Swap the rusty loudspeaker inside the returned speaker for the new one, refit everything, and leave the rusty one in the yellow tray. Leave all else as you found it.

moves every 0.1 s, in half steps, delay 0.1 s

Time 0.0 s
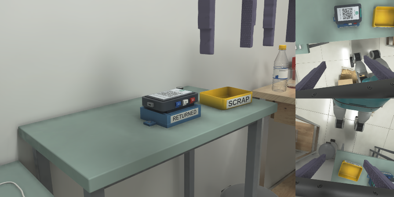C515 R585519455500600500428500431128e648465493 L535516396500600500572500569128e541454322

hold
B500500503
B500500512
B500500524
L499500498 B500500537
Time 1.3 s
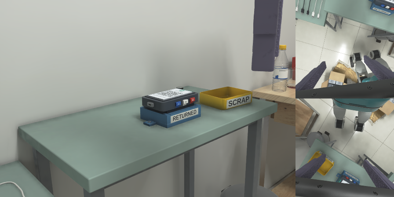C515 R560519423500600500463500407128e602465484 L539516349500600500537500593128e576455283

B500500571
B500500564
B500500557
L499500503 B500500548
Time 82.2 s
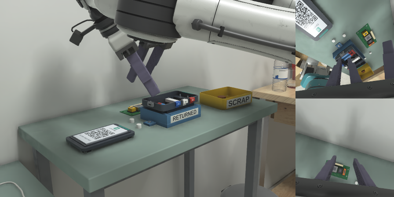C515 R487542467462583541571497571058e577487476 L498543428549584524478486596021e498497344

R485560489500512504500 L482496486499468481500
R492562495 L483498489497468482500
R497548499 L483500489497468482500
R502526499 L483502489499468481500
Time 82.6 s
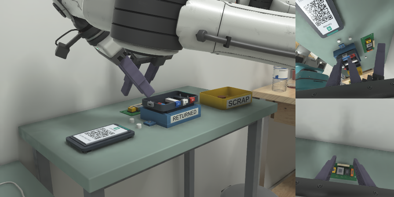C515 R484552465463582544576500564058e573492474 L495543426553578534456491589021e497499339

L484508491499470481500
L486532492499478485500
L488558492499488492500
L492562495
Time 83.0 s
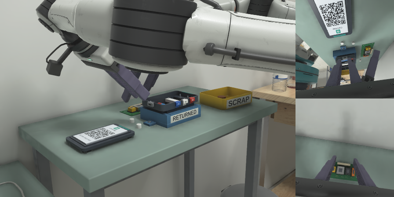C515 R485556465463582544576500565058e573493474 L492546424554571544437499578021e497503332

L497550497500498500500e500512494
L500528500
hold
hold
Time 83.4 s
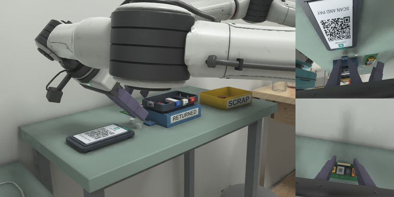C515 R485555465463582544576500565058e573493474 L491556423554570546435500576021e497507330

hold
hold
R500512500
R498522501498500501500
R498526501
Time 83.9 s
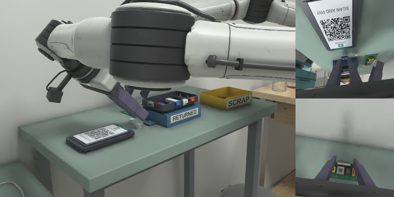C515 R484558465463582544576500565058e573494475 L491556423554571546436500576021e497507330

R500520500
R502512499
hold
R500500500
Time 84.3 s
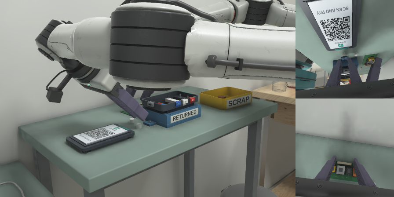C515 R485561465463582543576500565058e573496475 L491556423554571546436500576021e497507331

R500500500500500500480
hold
R500500500
hold
hold
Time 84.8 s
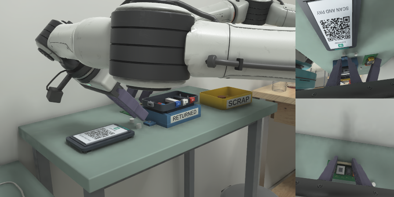C515 R485561465463582543576500565047e573496475 L491556423554571546436500576021e497507331

hold
R500478500
R499454498
R506432493e510460492
R517424483
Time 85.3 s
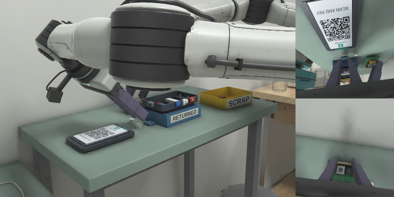C515 R485554464463582543576500565047e574491474 L491556423554571546436500576021e497507331

R541446461
R561478442
R569496435
R566500436
